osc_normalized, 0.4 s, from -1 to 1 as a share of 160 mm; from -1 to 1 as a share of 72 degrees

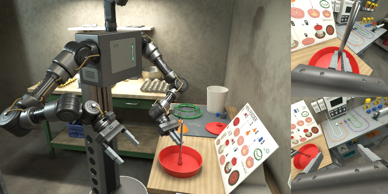R 460 -396 247, 78 12 -62, 16 -99 0, 110. L 521 -70 131, 84 -35 -42, -38 -92 0, 11. Base. Camera 882 -897 713, -52 77 -36, 83 56 -1

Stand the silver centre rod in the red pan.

[0.000, 0.000, 0.000, 0.000, 0.000, 0.000, -1.00, 0.023, 0.016, -0.010, 0.000, -0.005, -0.274, 0.87, 0.000, 0.000, 0.000]
